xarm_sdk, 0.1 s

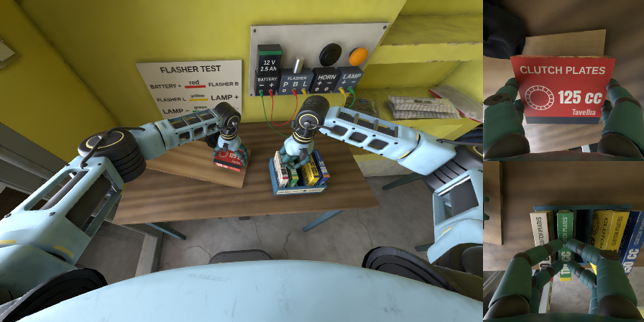R 434 -207 129, 0 -2 -100, 0 -100 2, 5, tips 18 -8 128, 19 13 129, -19 13 129, -19 -8 128. L 527 15 55, 1 0 -100, -37 -93 0, 112, tips 19 67 130, 19 -69 129, -19 -69 129, -19 67 130. Base. Head -4 56. Camera 125 -6 619, 55 -3 -83, -6 -100 0
right.set_servo_cartesian([434.0, -207.0, 128.8, 178.8, -0.1, -0.3])
right.set_gripper_position(40)
right.move_thumb(18.4, -8.4, 127.9)
right.move_index(18.6, 13.1, 128.7)
right.move_middle(-18.6, 13.3, 128.6)
right.move_ring(-18.6, -8.0, 128.4)
left.set_servo_cartesian([526.6, 14.6, 54.8, -179.8, -0.7, -21.6])
left.set_gripper_position(850)
left.move_thumb(18.6, 67.0, 129.5)
left.move_index(18.6, -69.3, 129.1)
left.move_middle(-18.6, -69.1, 128.9)
left.move_ring(-18.6, 67.3, 129.7)
base.move(0.0, 0.0, 0.0)
head.move(-3.6, 56.3)

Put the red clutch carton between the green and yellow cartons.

right.set_servo_cartesian([434.2, -205.9, 137.0, 178.9, -0.1, -0.4])
right.set_gripper_position(207)
right.move_thumb(18.3, -23.4, 131.9)
right.move_index(18.6, 22.1, 131.8)
right.move_middle(-18.6, 22.4, 131.6)
right.move_ring(-18.6, -23.0, 131.4)
left.set_servo_cartesian([526.5, 12.3, 96.2, -179.6, -5.3, -28.1])
left.set_gripper_position(801)
left.move_thumb(18.6, 35.4, 135.3)
left.move_index(18.6, -15.2, 133.5)
left.move_middle(-18.6, -18.8, 133.6)
left.move_ring(-18.6, 19.2, 134.2)
base.move(0.0, -0.1, 0.0)
head.move(-3.5, 56.1)
